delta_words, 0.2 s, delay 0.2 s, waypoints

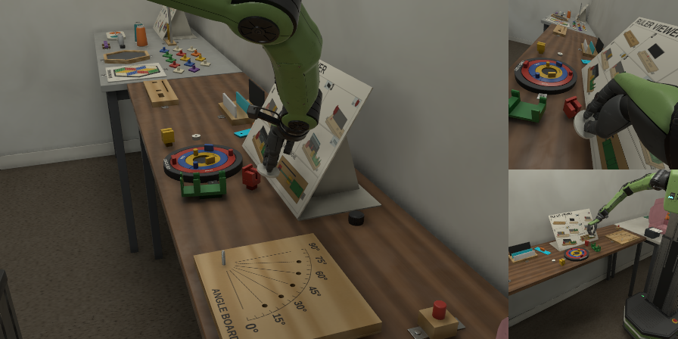R 24 456 1022, -26 95 16, 11 -14 98, 4, tips 15 35 125, 24 53 126, 7 55 126, -10 41 59. Base. Camera 548, -1 42 91, 100 2 0

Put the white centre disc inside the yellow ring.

R left 15 up 7 away 38 tipaway 3 cw 7 tipright 4 close 4t501507497i499495498m499496498r500500500 B500500501
